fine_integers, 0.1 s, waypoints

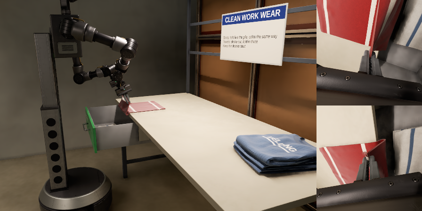R 435 -127 906, 34 3 -94, -93 -9 -34, 5. L 426 131 929, 35 0 -94, -94 0 -35, 3. Base. Camera 104 -1963 1340, 29 93 -24, 95 -30 -1
43473,-12715,90558,-21181,19263,-3426,460,42620,13080,92894,-20261,20201,-3679,327,0,0,0

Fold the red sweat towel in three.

46429,-12524,88158,-21551,19871,-2664,0,46860,13350,89308,-20958,20576,-2735,514,-21,0,4
